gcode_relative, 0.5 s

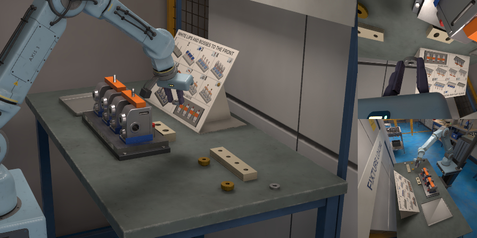R 628 142 171, 32 22 -92, -59 81 -1, 26. Base. Camera -62 -1403 707, 40 86 -33, 91 -42 0

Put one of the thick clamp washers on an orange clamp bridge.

G91 G1 X-67.3 Y77.8 Z39.3 A0.4 B0.1 C6.1 S0.0
